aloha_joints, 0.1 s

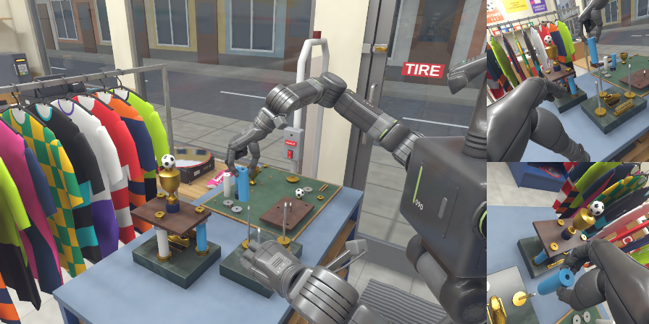R joints 125 36 -108 95 86 -71 58, 536 -148 1207, 0 -1 -100, 100 3 0, 21, tips 14 29 124, 24 66 125, 6 63 124, -10 43 56, -22 42 51. L joints 52 51 -31 97 109 -67 -12, 475 174 1138, -10 -56 -82, -64 67 -38, 96, tips 15 12 123, 21 -106 124, 4 -106 125, -13 -107 122, -28 -104 102. Torso joints 354. Base. Camera 563 691 1606, -3 -91 -40, -100 3 0
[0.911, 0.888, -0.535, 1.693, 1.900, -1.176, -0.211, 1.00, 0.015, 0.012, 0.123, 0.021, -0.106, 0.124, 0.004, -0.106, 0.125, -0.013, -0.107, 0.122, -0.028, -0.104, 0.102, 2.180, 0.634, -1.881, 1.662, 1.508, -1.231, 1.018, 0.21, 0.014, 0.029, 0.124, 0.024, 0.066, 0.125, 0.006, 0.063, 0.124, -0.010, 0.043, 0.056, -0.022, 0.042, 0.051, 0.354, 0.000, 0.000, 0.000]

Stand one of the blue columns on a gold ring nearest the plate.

[0.910, 0.888, -0.534, 1.693, 1.901, -1.176, -0.212, 1.00, 0.015, 0.012, 0.123, 0.021, -0.106, 0.124, 0.004, -0.106, 0.125, -0.013, -0.107, 0.122, -0.028, -0.104, 0.102, 2.195, 0.541, -1.827, 1.659, 1.560, -1.232, 1.003, 0.06, 0.016, 0.047, 0.119, 0.022, 0.055, 0.122, 0.006, 0.056, 0.121, -0.010, 0.043, 0.056, -0.021, 0.041, 0.051, 0.354, 0.000, 0.000, 0.000]
